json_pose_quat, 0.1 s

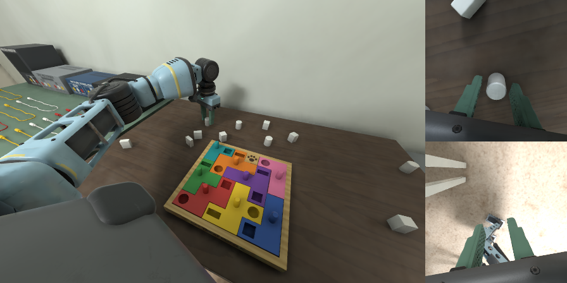R 169 -505 110, 1 1 -100, -79 -62 -1, 33. L 633 430 29, 0 0 -100, 15 99 0, 41. Base. Head 40 40. Camera 222 55 372, 58 49 -65, 64 -77 0
{"right": {"position": [0.169, -0.505, 0.110], "rotation": [0.007, -0.900, 0.437, 0.000], "gripper": 0.033}, "left": {"position": [0.633, 0.430, 0.029], "rotation": [0.000, 0.077, 0.997, -0.001], "gripper": 0.041}, "base": [0.000, 0.000, 0.000], "head": [0.700, 0.706]}

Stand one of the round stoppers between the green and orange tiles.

{"left": {"gripper": 0.001}}
